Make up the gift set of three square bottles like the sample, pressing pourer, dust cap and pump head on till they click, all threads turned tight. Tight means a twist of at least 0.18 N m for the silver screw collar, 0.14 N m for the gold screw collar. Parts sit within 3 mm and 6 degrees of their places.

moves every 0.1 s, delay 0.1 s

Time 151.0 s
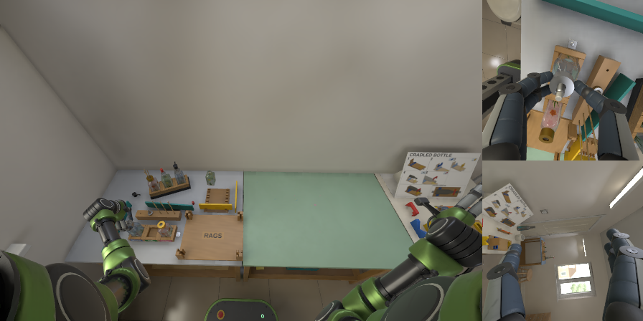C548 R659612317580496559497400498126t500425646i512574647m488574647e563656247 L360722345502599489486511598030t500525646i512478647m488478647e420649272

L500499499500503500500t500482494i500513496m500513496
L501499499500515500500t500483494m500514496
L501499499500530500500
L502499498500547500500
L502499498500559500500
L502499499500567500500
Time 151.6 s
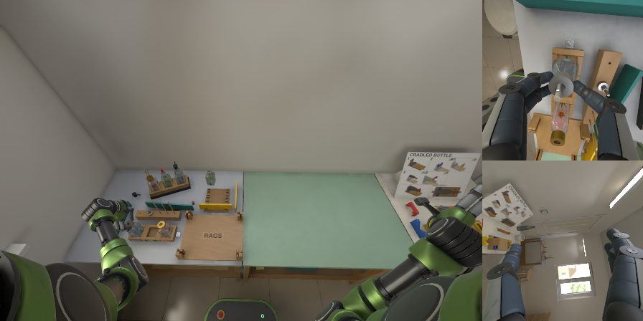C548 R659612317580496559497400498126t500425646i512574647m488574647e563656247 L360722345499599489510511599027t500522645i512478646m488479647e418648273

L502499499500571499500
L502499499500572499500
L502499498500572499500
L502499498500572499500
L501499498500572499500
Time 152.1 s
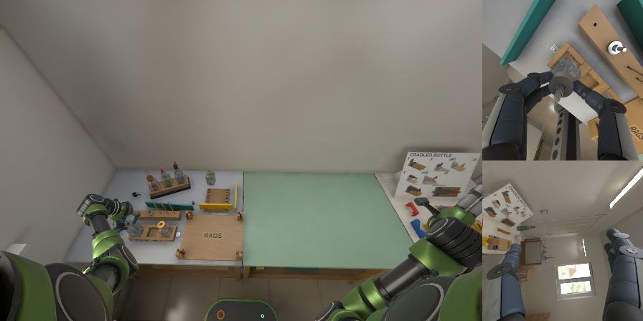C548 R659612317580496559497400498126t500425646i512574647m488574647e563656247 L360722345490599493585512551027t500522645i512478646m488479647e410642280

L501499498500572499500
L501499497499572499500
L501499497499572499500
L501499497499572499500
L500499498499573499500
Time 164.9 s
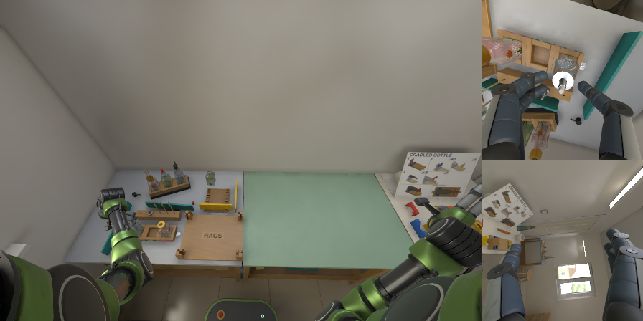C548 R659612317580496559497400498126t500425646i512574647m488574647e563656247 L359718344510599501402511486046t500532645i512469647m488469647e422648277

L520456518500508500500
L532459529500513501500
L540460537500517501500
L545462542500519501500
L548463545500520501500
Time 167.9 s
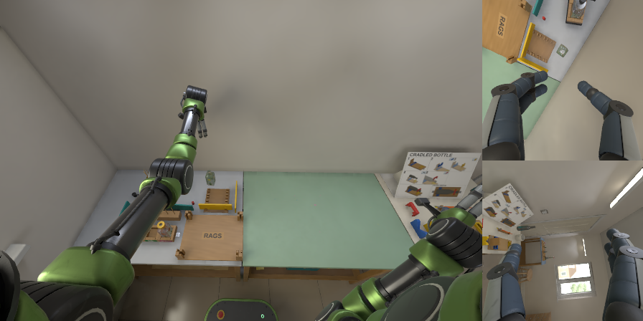C548 R658612317580496559497400498126t500425646i512574647m488574647e562656246 L450646431500600500463500593046t500532645i512469647m488469647e451603329

hold
hold
L498499498
hold
hold
L498499498
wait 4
R499501499 L499501498
R499505499e501505501 L499504498e500502502
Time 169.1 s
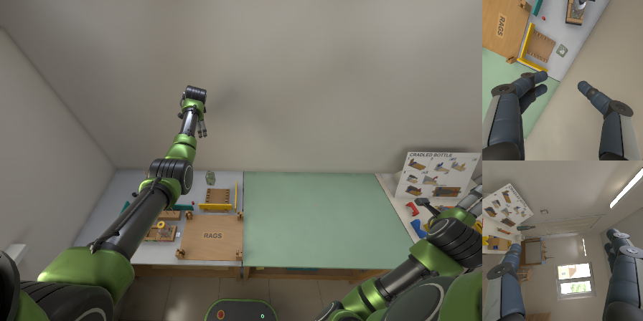C548 R658612317580496559497400498126t500425646i512574647m488574647e562656246 L449646431500600500462500593046t500532645i512469647m488469647e450603329

R499510499e501511501 L499510498e500508502
R499516498e501518501 L500516498e500514502
R499521498e502523501 L500521498e500519502
R499526499e500526500 L500526498e500523502
R500531499e498528499 L499531498e500525501
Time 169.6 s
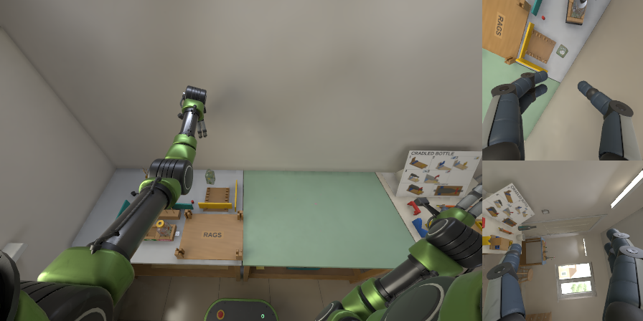C548 R658613317580496559497400498126t500425646i512574647m488574647e562656246 L449646431500600500462500593046t500532645i512469647m488469647e451603329

R500533499e497528498 L499533498e500526501
R499532498e498528498 L499531498e500525501
R499529498e499528500 L499529499e500525502
R499528498e500529500 L499528499e500525502
R499528499e501529501 L499528499e500526502
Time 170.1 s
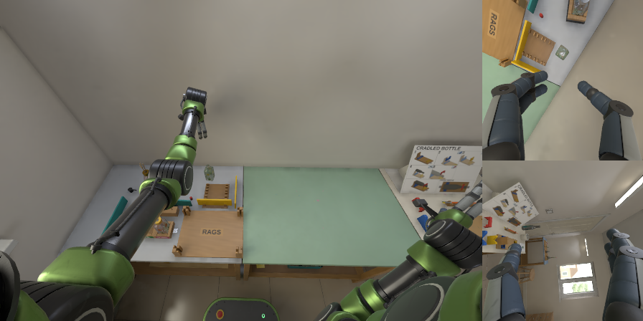C548 R658614317580496559497400498126t500425646i512574647m488574647e561656245 L449647431500600500462500593046t500532645i512469647m488469647e451604329

R499527499e502529502 L500527498e500526502
R499528499e501529501 L500528498e500526501
R500527499e501529501 L500527498e500526501
R500527499e501528501 L499527498e500525502
R500526499e501528501 L499526498e500525502
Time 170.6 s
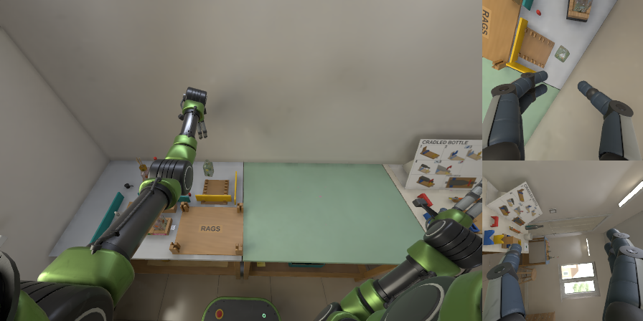C548 R658614317580496559497400498126t500425646i512574647m488574647e561656245 L449647431500600500462500593046t500532645i512469647m488469647e451604329

R499526498e501528501 L499526498e500524502
R499528498e500528500 L499528499e500525502
R499528498e501529501 L499528499e500525502
R499529499e501529501 L499529499e500526502
R499528499e502529501 L499527498e500526502
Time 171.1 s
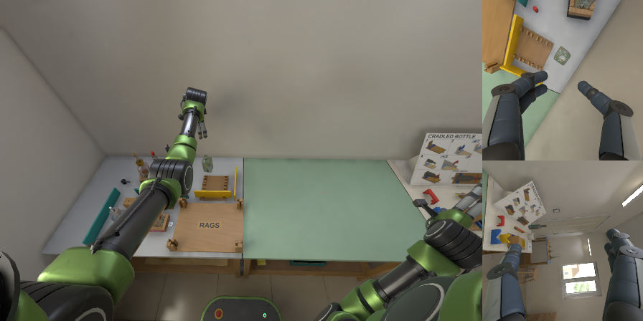C548 R658614317580496559497400498126t500425646i512574647m488574647e561656246 L449647431500600500462500593046t500532645i512469647m488469647e451604329

R499528499e501529501 L500528498e500526501
R500527499e502529501 L500527498e500526501
R500527499e501529501 L500528498e500526501
R500527499e501528501 L499527499e500525502
R499527499e501528501 L499527499e500525502
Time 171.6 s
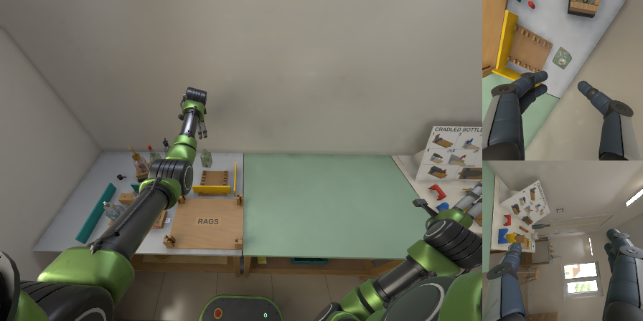C548 R658614317580496559497400498126t500425646i512574647m488574647e561656246 L449647431500600500462500593046t500532645i512469647m488469647e451604329

R499528499e500529500 L499528499e500525502
R499528499e500529501 L499528498e500526501
R499527499e501529501 L500527498e500526501
R499527499e501529501 L500526498e500526501
R500527498e501529501 L500527498e500526502
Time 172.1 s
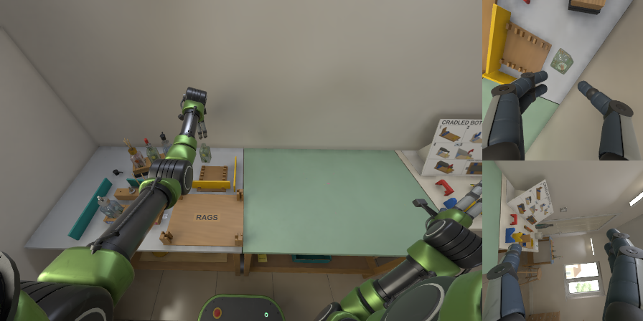C548 R658614317580496559497400498126t500425646i512574647m488574647e561657246 L449647431500600500462500593046t500532645i512469647m488469647e451605329

R500526498e502529502 L499526499e500525502
R500523499e504529503 L499523499e500525502
R499518499e505525504 L499518499e500521502
R499512499e504518503 L499512499e500514502
hold
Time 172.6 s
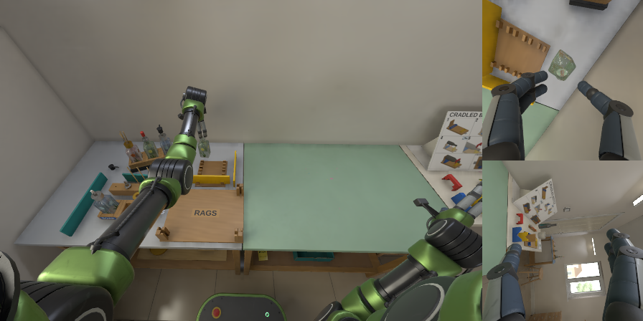C548 R658613317580496559497400498126t500425646i512574647m488574647e562656246 L449646431500600500462500593046t500532645i512469647m488469647e451603329

L500503498
hold
hold
R500501499
L499500499
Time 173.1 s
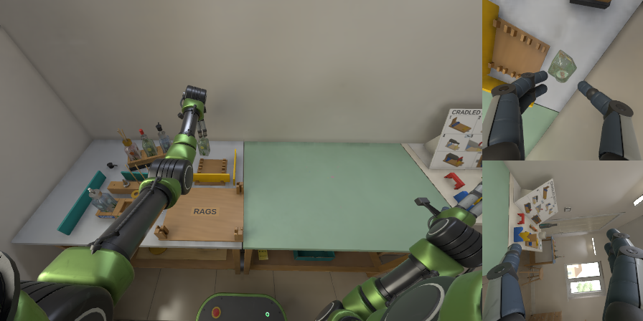C548 R658612317580496559497400498126t500425646i512574647m488574647e563656247 L449645431500600500462500593046t500532645i512469647m488469647e451603329

hold
L499500499
L498506499
L498514499
L498519499499501500500
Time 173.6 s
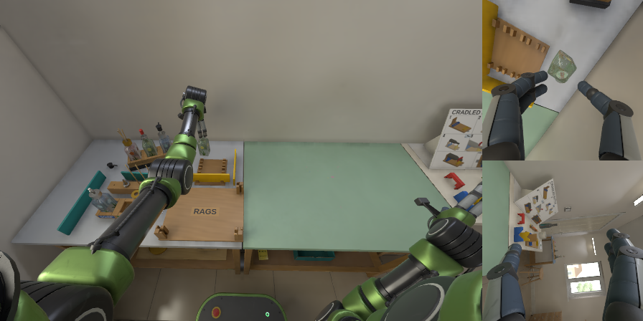C548 R658612317580496559497400498126t500425646i512574647m488574647e562656247 L449646431500600500462500593046t500532645i512469647m488469647e451603329

L499520498
L499519498
L499516498
L499512498
hold
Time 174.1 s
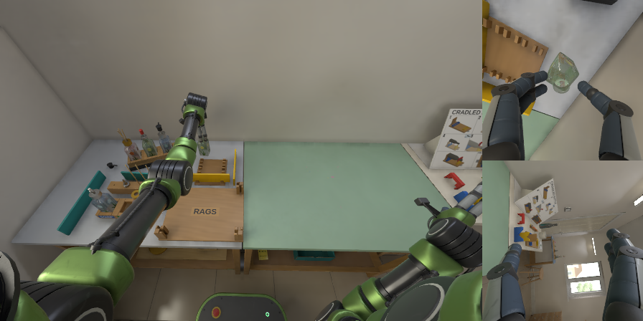C548 R658612317580496559497400498126t500425646i512574647m488574647e562656247 L449654431500600499463501593046t500532645i512469647m488469647e450604329

hold
L500500499
hold
hold
Lt500496500i500504500m500505500
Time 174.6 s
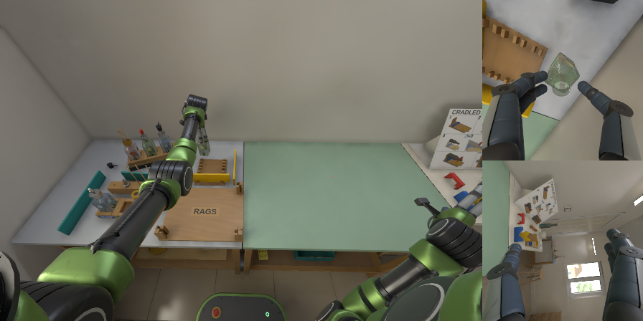C548 R658612317580496559497400498126t500425646i512574647m488574647e562656247 L449655431500600499463501593046t500532645i512469647m488469647e450604329

Li500505500
R499499499 Lt500495500i500505500m500506500
Lt500495500i500505500m500506500
Lt500496500i500505500m500505500
Lt500496500i500505500m500506500
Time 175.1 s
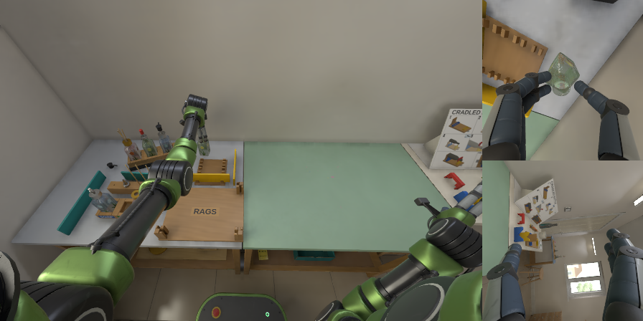C548 R658612317580496559497400498126t500425646i512574647m488574647e562656247 L449655431500600499463501593035t500527645i512475647m488475647e450604329

Lt500496500i500505500m500506500
Lt500496500i500505500m500506500
Lt500496500i500505500m500506500
Lt500496501i500505500m500500499
Lt500501500i500506500
Lt500497499i500503499m500505499
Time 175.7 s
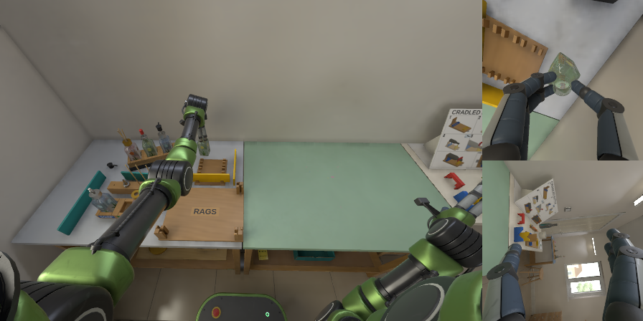C548 R658612317580496559497400498126t500425646i512574647m488574647e562656247 L449655431500600499463501593021t500521646i512483647m488483647e450604329

Lt500493497i500505498m500509498
Lt500495498i500502498m500506499
L499497499t500494498i500504498
L499485499t500493498i500505498m500505498
L499469499m500506498
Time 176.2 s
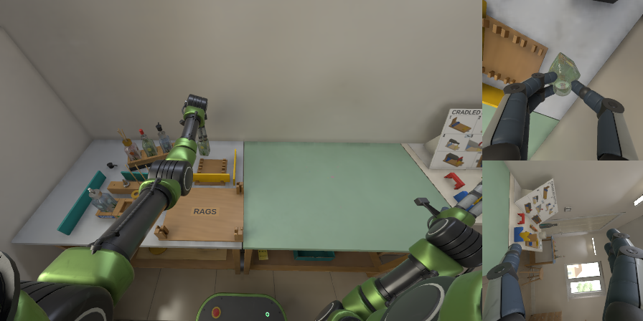C548 R658612317580496559497400498126t500425646i512574647m488574647e562656247 L449655431500600499463501593019t500520645i512483646m488484647e450604329

L499451499i500506498
L500438498i500505498
L500430498i500506498m500507498
L500427498t500492497
L499426499t500491497i500507498m500508497
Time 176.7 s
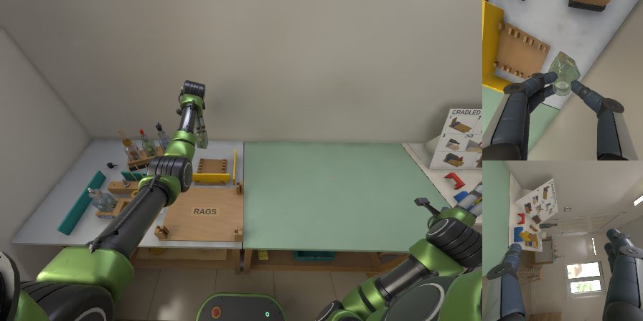C548 R658612317580496559497400498126t500425646i512574647m488574647e562656246 L449641431500600500463500593019t500520645i512484646m488484647e450601330

L499426499t500490497m500509497
L499426499
L499427498i500508497
L500432498
L500439498
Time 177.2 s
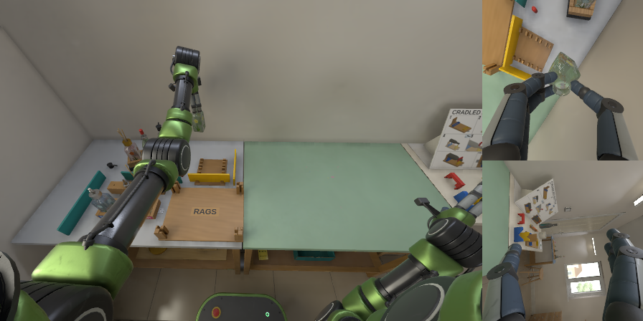C548 R658612317580496559497400498126t500425646i512574647m488574647e562656246 L449610432500600500463500593018t500519645i512484647m488484647e451587335

L500450498
L499461498
L499476498
hold
hold
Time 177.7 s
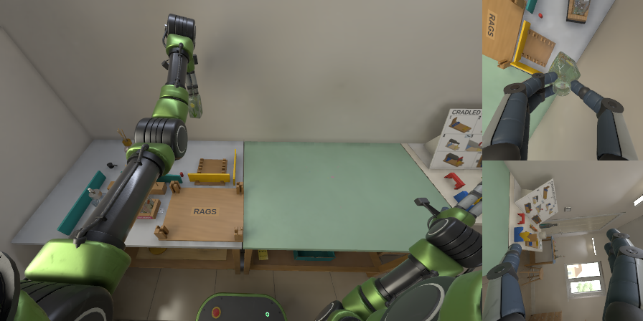C548 R658612317580496559497400498126t500425646i512574647m488574647e562656246 L449592431500600499463501593018t500519645i512484646m488484647e451574338

hold
hold
R500497499 L499496498
R500490499e501491501 L499489498e500489500
R499481499e501482501 L499480498e500480500
R499472498e502474501 L500471499e500471500
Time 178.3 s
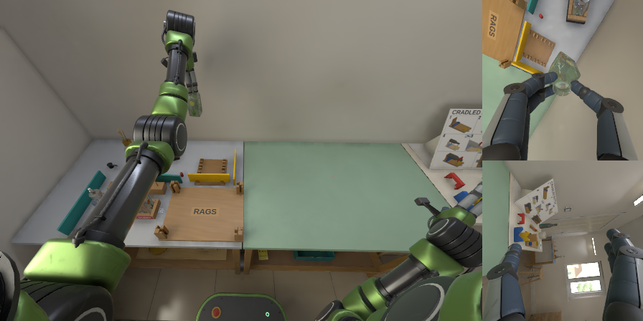C548 R658612317580496559497400498126t500425646i512574647m488574647e563656247 L449590431500600499463501593018t500519645i512484646m488484647e451573338

R499467498e503471502 L500466498e500466501
R499468498e502471502 L500467498e500467500
R500474499e499471499 L499473498e500471500
R500484499e497480498 L499483499
hold
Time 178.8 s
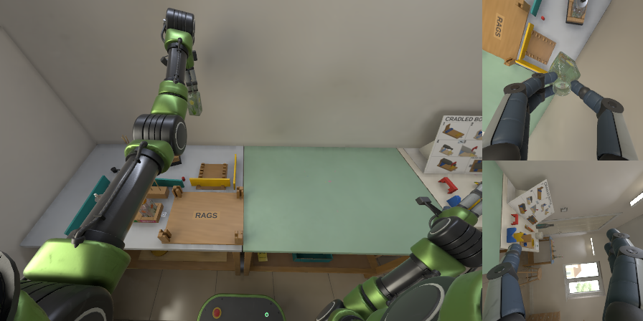C548 R658611317580496559497400498126t500425646i512574647m488574647e563656247 L449589431500600499463500593018t500519645i512484646m488484647e451572338

hold
hold
hold
hold
B500501500
B500507500
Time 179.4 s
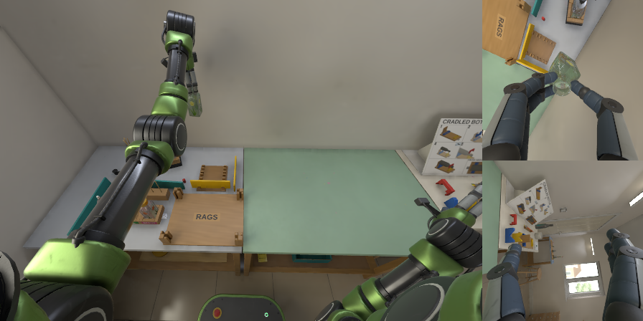C548 R658612317580496559497400498126t500425646i512574647m488574647e562656246 L449590432500600499463501593018t500519645i512484646m488484647e451573338

B500519500
L497499498 B500534500
B500546500
Lt500491497i500507498m500510496 B500556500
B500562500
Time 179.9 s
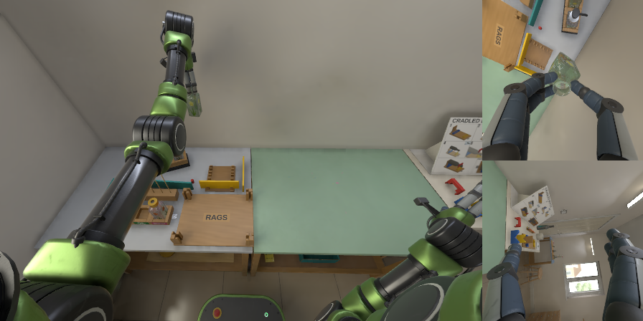C548 R657612317580496559497400498126t500425646i512574647m488574647e564656246 L448590431500600499463500593018t500519645i512484646m488484647e452573338

B500565500
B500563500
B500558500
B500550500
B500539500
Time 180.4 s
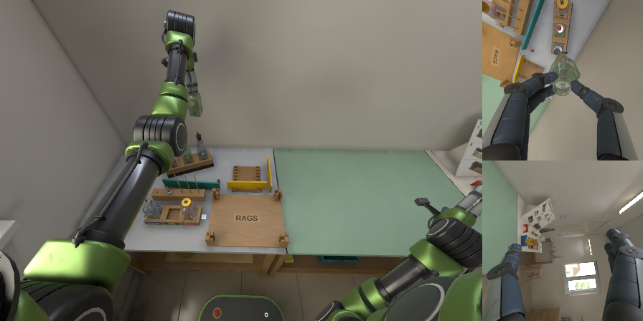C548 R659612317580496559497400498126t500425646i512574647m488574647e566656246 L449591431500600499463501593018t500519645i512484647m488484646e455573338

B500526500
B500513500
hold
hold
hold
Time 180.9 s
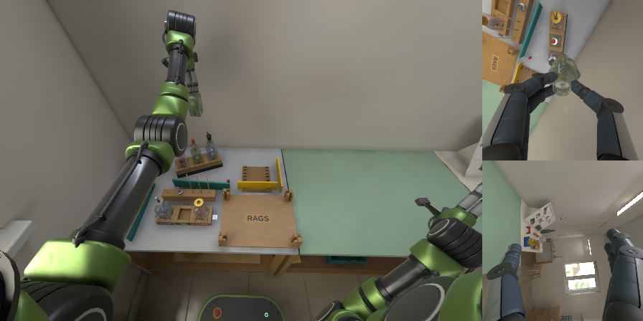C548 R659612317581496559497400498126t500425646i512574647m488574647e563656246 L450590431500600499463501593018t500519645i512484647m488484646e452573338

hold
hold
hold
hold
hold
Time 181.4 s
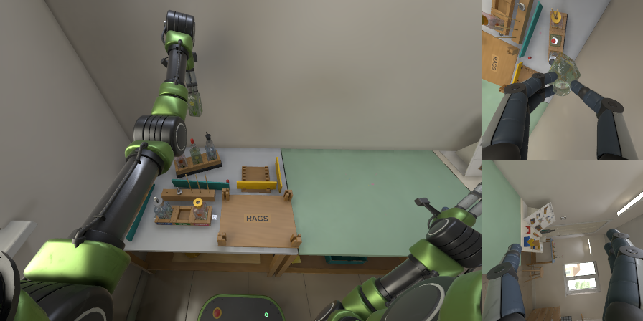C548 R659612317580496559497400498126t500425646i512574647m488574647e563656246 L449590431500600499463501593018t500519645i512484647m488484646e451573338

hold
hold
hold
hold
L498490492
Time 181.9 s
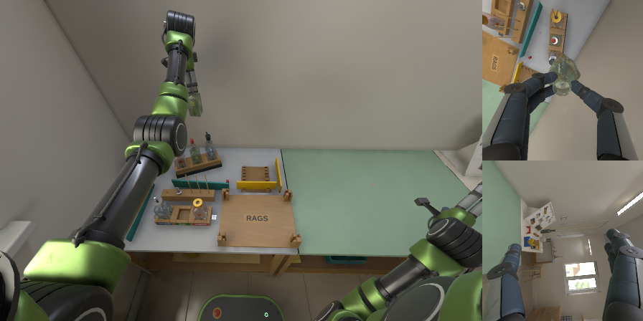C548 R658612317580496559497400498126t500425646i512574647m488574647e562656246 L449590431500600499463501593018t500519645i512484647m488484646e451573338

L497483483
L495480466500499500500
L492484449500498500500
L490490435499497500500
L489495428499497500500
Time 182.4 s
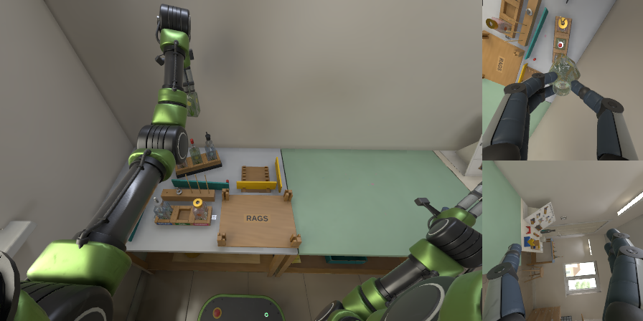C548 R658612317580496559497400498126t500425646i512574647m488574647e562656246 L447585422500600500462500593018t500519645i512484647m488484646e450580337

L489498429500497500500
L487499433504497501500
L482499434511497502500
L476499432519496504500
L472504429522495505500
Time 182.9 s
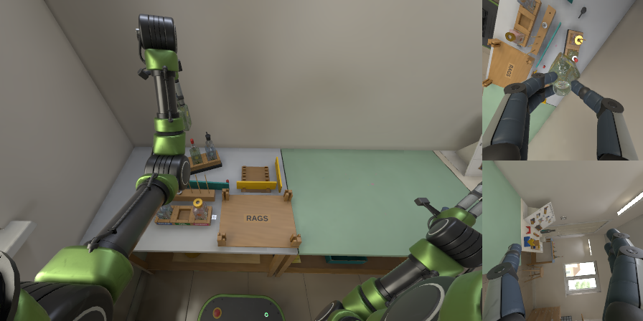C548 R658612317580496559497400498126t500425646i512574647m488574647e562656246 L442585396499600507459493591018t500519645i512484647m488484646e449600331

L473512428521493504500
L477526432515493502500
L483539438
L489551446501497500500
L494558452495499500500
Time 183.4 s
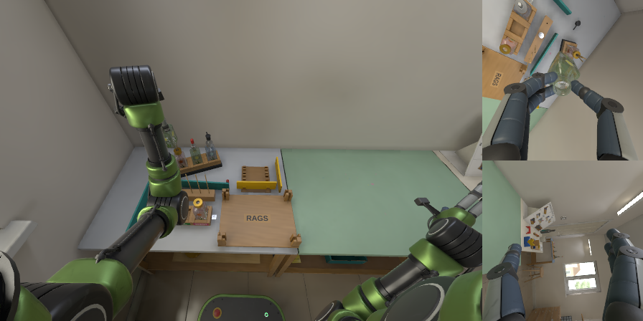C548 R658612317580496559497400498126t500425646i512574647m488574647e563656247 L434593372494595529453471583018t500519645i512484647m488484646e446624316

L498562457491501500500
L501564461488502499500
L504565463486502498500
L506566464485501496500
L507565465484499495500
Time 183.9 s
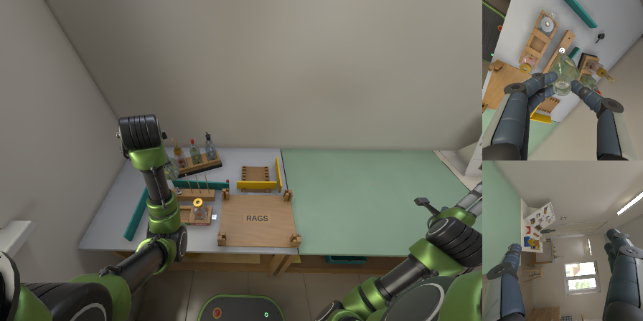C548 R658612317580496559497400498126t500425646i512574647m488574647e563656247 L434617356495598517454482587018t500519645i512484647m488484646e445642296

L508563466485498495500
L507558471487498495500
L505554478490499496500
L503554486
L501554492496499499500
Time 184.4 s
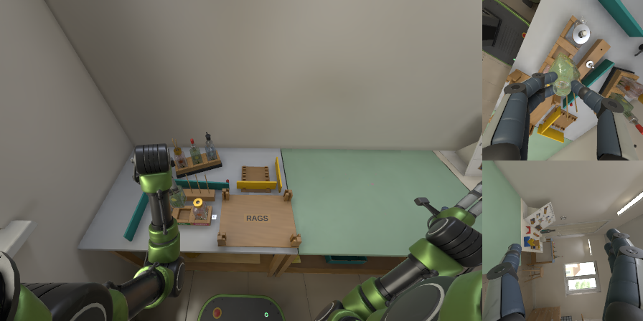C548 R658612317580496559497400498126t500425646i512574647m488574647e563656247 L436641344501600499452501588018t500519645i512484647m488484646e445651276

L500548496
L500538497
L500524498
L500512499
hold
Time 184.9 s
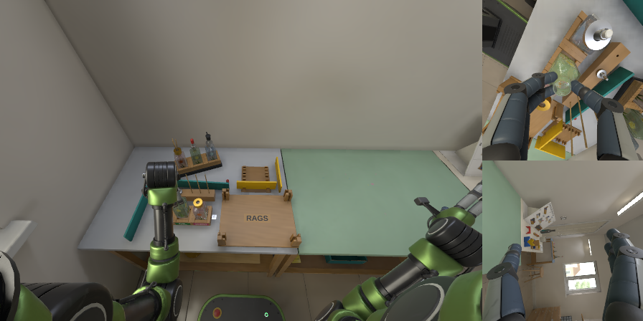C548 R658612317580496559497400498126t500425646i512574647m488574647e563656247 L437657343501600497451504587018t500519645i512484647m488484646e445655263

hold
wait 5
L500499500
hold
hold
hold
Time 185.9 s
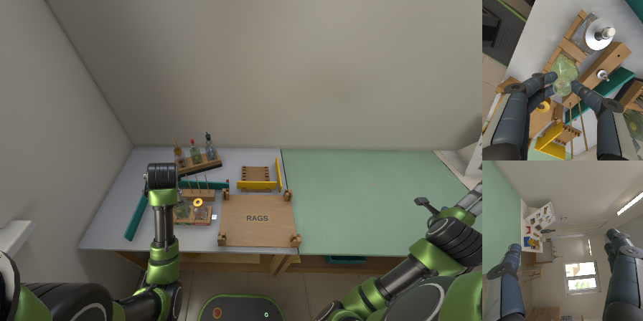C548 R658612317580496559497400498126t500425646i512574647m488574647e563656247 L437658343501600497451503587018t500519645i512484647m488484646e445655262

hold
L499504498502502500500
L498509498503503501500
L498514498
L498516498501502501500
L499517499
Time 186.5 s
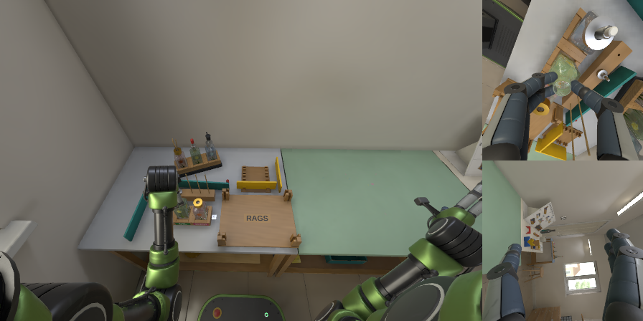C548 R658612317580496559497400498126t500425646i512574647m488574647e563656247 L437660343501600499453502588018t500519645i512484647m488484646e445656259

L500516499
L500512499
hold
hold
hold
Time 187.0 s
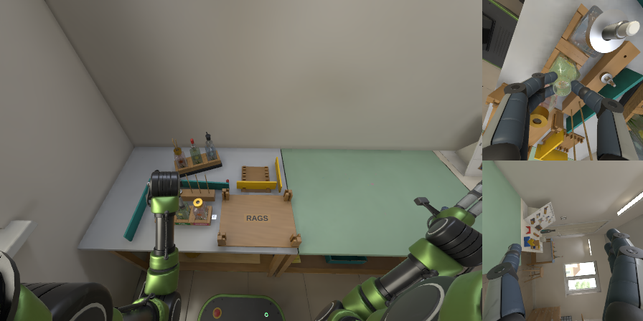C548 R658612317580496559497400498126t500425646i512574647m488574647e563656247 L436666343500600499454501589018t500519645i512484647m488484646e445656255

hold
Lt500496499i500503499m500505498
Lt500499500i500500501m500500501
Lt500501500i500498500m500498500
Lt500502500i500497500m500497500
Lt500504499i500496499m500496499
Lt500508500i500490500m500490500
Lt500511500i500488500m500488500
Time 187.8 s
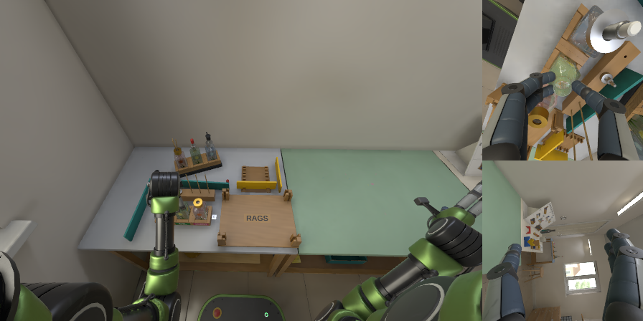C548 R658612317580496559497400498126t500425646i512574647m488574647e563656247 L436666343500600499454501589026t500523645i512480647m488480646e445656255

Lt500507500
hold
Lt500501500
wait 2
L499493499
L499483499
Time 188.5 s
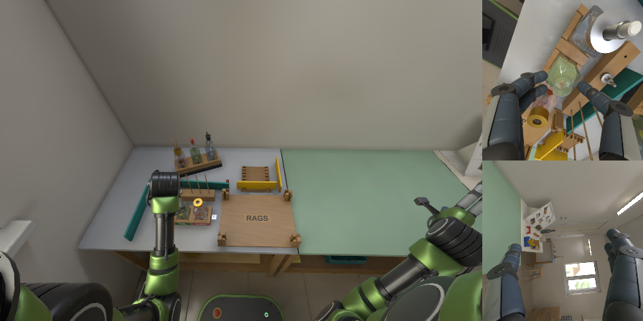C548 R658612317580496559497400498126t500425646i512574647m488574647e563656247 L436666343500600499454501589046t500532645i512469647m488469646e445656255

L498473502
L497468507501498500500
L493472517501496500500
L489481529501493500500
L484494540500491500500
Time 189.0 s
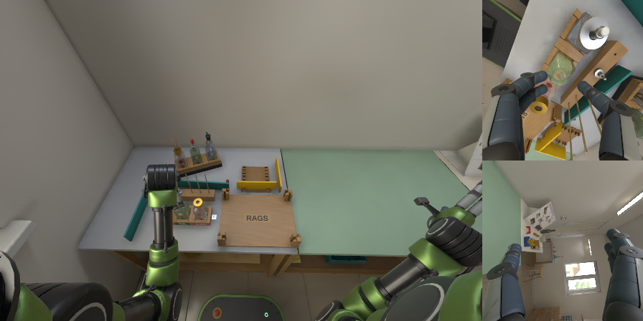C548 R658612317580496559497400498126t500425646i512574647m488574647e563656247 L436659344500600499453501588046t500532645i512469647m488469646e445655262

L481508548500489500500
L480519549501489500500
L482526544501490500500
L486528535501493500500
L490526523501495500500
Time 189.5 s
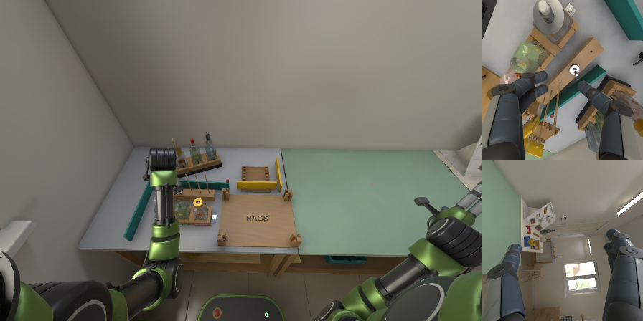C548 R658612317580496559497400498126t500425646i512574647m488574647e563656247 L429660362500600499441501581046t500532645i512469647m488469646e443651276

L494520513
L497513506
L499506502
hold
hold
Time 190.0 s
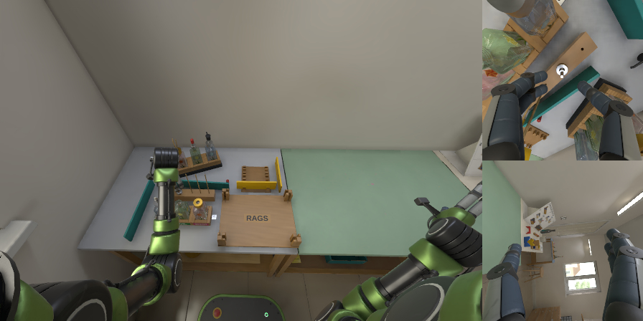C548 R658612317580496559497400498126t500425646i512574647m488574647e563656247 L427668369500600500438500578046t500532645i512469647m488469646e443651278

hold
L500509499500499501500t500499500i500501500m500501500
L499518499t500496499i500504499m500504499
L499524499t500499500i500501500m500501500
L499525499t500496499i500504499m500504499
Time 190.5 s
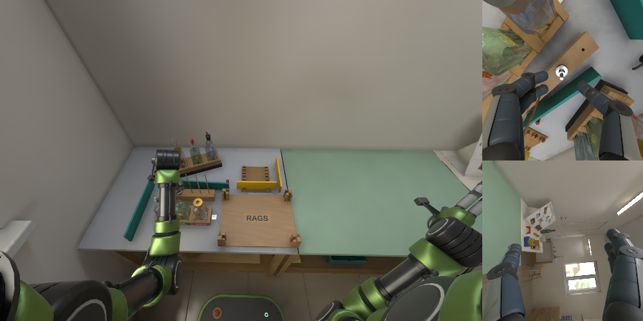C548 R658612317580496559497400498126t500425646i512574647m488574647e563656247 L427670369500600500437500578043t500531645i512470647m488470646e443651277

L499524499t500499501i500501500m500501501
L500523499t500497500i500503500m500502500
L500523499t500501501i500499501m500499501
L500521499i500499500
L500515499i500499500
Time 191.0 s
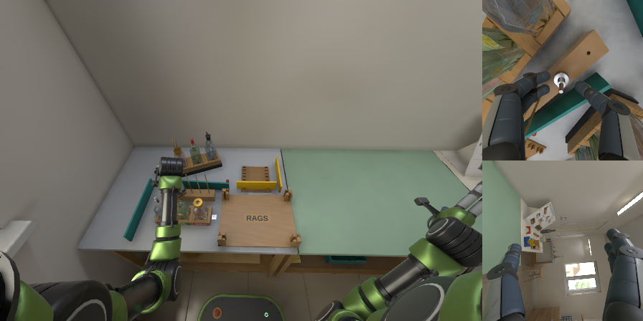C548 R658612317580496559497400498126t500425646i512574647m488574647e563656247 L427680369500600500437500578039t500528645i512472647m488472647e443652274

hold
hold
hold
hold
Lt500496500i500504500m500504500
Lt500495500i500505500m500505500
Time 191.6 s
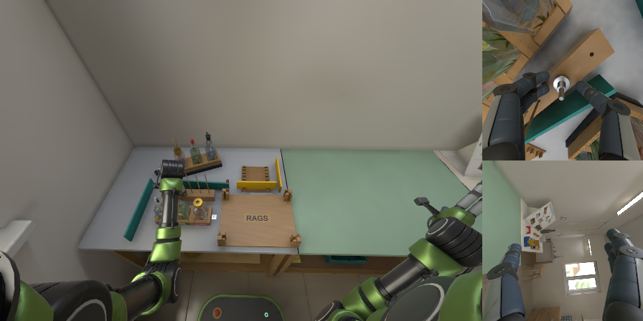C548 R658612317580496559497400498126t500425646i512574647m488574647e563656247 L427683369500600500437500578040t500529646i512472647m488472647e443652273

Lt500495500i500505500
Lt500498500i500505500m500505500
Lt500500499i500501500m500505500
Li500500499m500505500
Lm500505500
Lt500501500i500499500m500505500
Lt500501501m500505500
